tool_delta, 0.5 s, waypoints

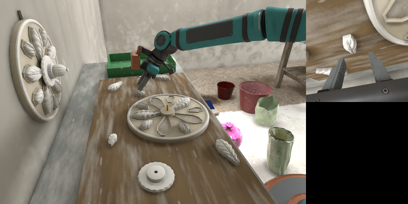R -73 420 880, -55 84 -5, 8 0 -100, 46. Camera 488, -2 50 86, 100 4 0

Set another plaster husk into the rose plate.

R517490527497500496500
